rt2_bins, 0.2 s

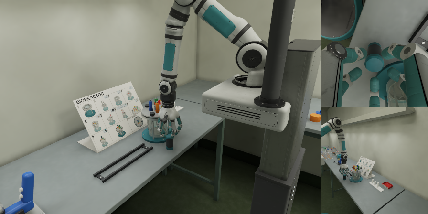R 418 81 95, 0 0 -100, 88 -47 0, 49, tips 0 -33 146, 31 -10 145, 19 26 146, -19 26 146, -30 -10 146. Base. Camera -220 911 673, 59 -71 -38, -78 -63 -4

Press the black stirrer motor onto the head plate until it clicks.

0 129 126 119 128 128 128 173 128 123 130 135 126 131 133 135 131 123 135 131 120 125 131 128 128 128
